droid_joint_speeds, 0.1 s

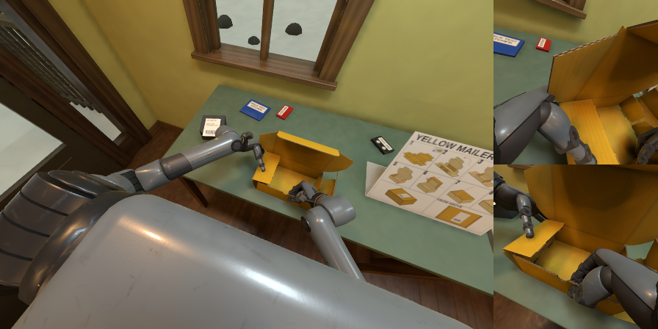R joints -16 29 -39 125 9 -59 53, 378 -64 57, -17 43 -89, 98 1 -18, 0, tips 17 37 123, 24 51 124, 6 52 123, -13 53 120. L joints 10 40 -35 105 65 -47 47, 492 71 75, -32 -74 -59, -93 12 35, 96, tips 17 14 122, 29 -106 123, 6 -108 125, -18 -109 120. Torso joints 736. Base. Head 21 60. Camera 111 25 694, 46 18 -87, 36 -93 0

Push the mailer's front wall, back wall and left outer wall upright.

[0.00, 0.00, 0.00, 0.00, -0.01, 0.00, 0.00, 1.00, 0.000, 0.000, 0.000, 0.000, 0.000, 0.000, 0.000, 0.000, 0.000, 0.000, 0.000, 0.000, -0.07, -0.01, -0.01, 0.04, -0.14, 0.10, 0.04, 0.00, 0.000, 0.000, 0.000, 0.000, 0.000, 0.000, 0.000, 0.000, 0.000, 0.003, 0.012, 0.004, 0.000, 0.000, 0.000, 0.00, 0.00, 0.00]
